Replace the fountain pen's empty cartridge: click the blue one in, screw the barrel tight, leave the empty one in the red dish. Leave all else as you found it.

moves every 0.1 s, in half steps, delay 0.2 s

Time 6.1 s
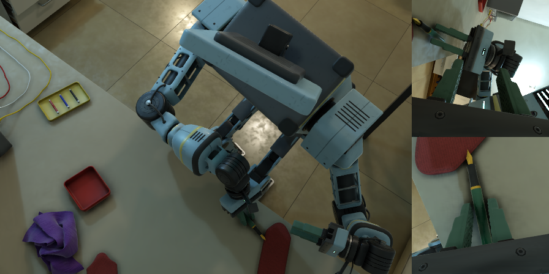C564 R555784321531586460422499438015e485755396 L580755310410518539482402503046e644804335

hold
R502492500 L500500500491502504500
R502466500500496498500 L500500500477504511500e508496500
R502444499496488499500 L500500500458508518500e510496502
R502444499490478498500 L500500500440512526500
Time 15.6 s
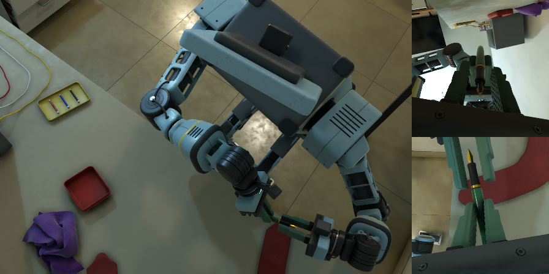C564 R565756317552576461458483411012e489744391 L572756314410517539458443430028e655800337

L500500500403520541500
L500500500402520543500
L500500500402518543500
L500500500412516537500
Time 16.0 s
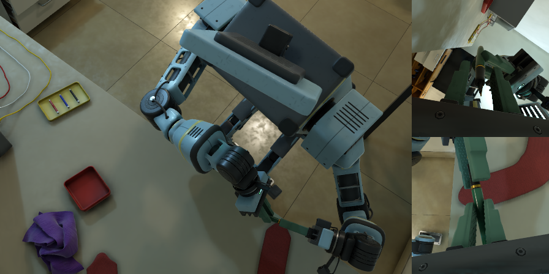C564 R565756317552576461458483411012e489744391 L572756314410518539479402496028e643805337

L500500500426514531500
L500500500458508518500
hold
L500500500498500500500
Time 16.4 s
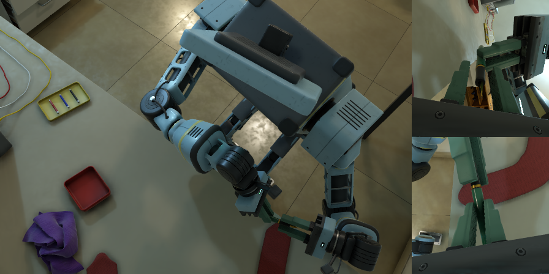C564 R565756317552576461458483411012e489744391 L572756314410517539507416554028e635808336

hold
L500500500500500500472
hold
hold
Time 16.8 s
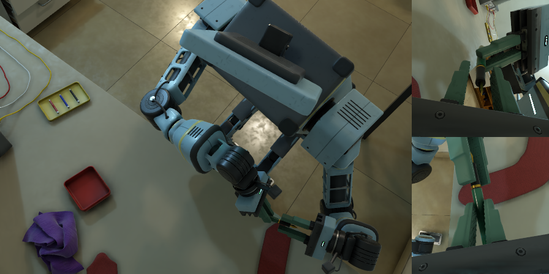C564 R565756317552576461458483411012e489744391 L572756314410518539508418556026e635808336

hold
L500500500505500497500
L500500500533494486500
L500500500560488474500
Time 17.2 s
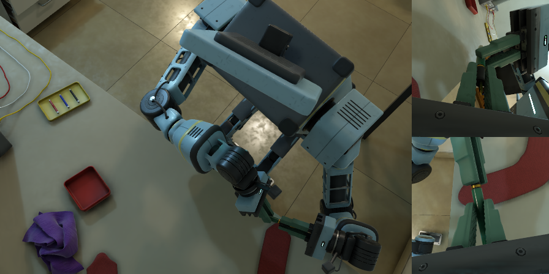C564 R565756317552576461458483411012e489745391 L572756314410518539508417555011e635808336

L500500500581484465500
R500500500 L500500500593482458500
L500500500598482457500
L500500500598480457500
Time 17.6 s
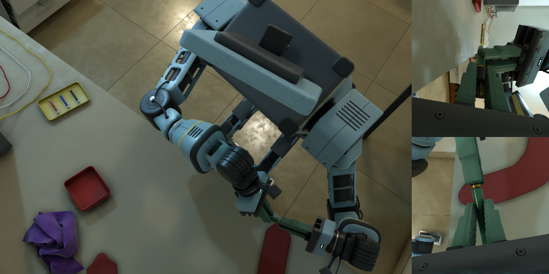C564 R565756317552576461458483411012e489745391 L572756314410518539481402500011e644805336

L500500500598480457500
L500500500598480457500
L500500500598480457500
L500500500598482457500
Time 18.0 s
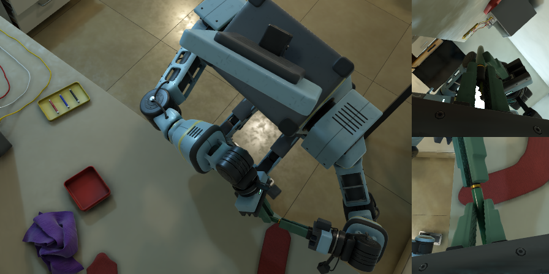C564 R565756317552576461458483411012e489745391 L572756314410517539460432439011e656799337

L500500500598482457500
L500500500598480457500
L500500502598480455500
L500500500598480455500
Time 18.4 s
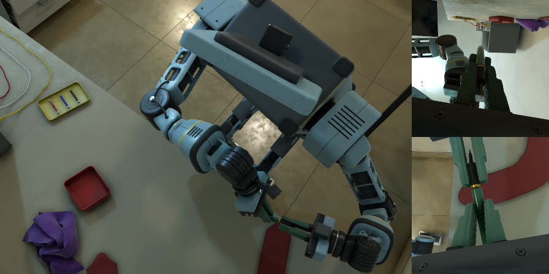C564 R565756317552576461458483411012e489745391 L572756314410517540461506408011e667790337

L500500500598480457500
L500500500598480457500
L500500500598480457500
L498500500598482455500
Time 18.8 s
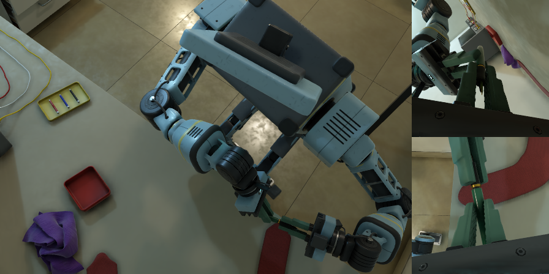C564 R565756317552576461458483411012e489745391 L572756314410517539487577438011e676779336

L498500500598482455500
L500500500598480455500
L500500500596480454500
L500500500596482454500
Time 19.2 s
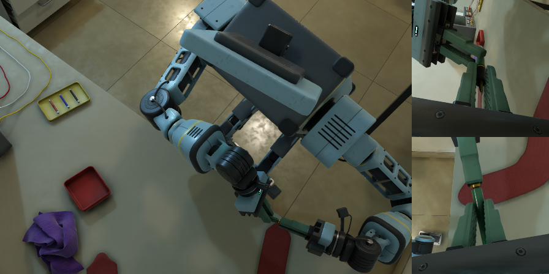C564 R565756317552576461458483411012e489745391 L572756314410517540522597508011e682768335

L498502500598482455500
L498502500598482455500
L500500502596482456500
L500500502596482454500
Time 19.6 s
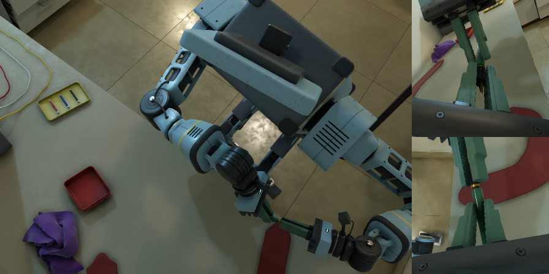C564 R565756317552576461458483411012e489745391 L572756313410517539542554573011e686758334

L500502502596482454500
L500502500598482455500
L500502502598482455500
L500500502596482456500
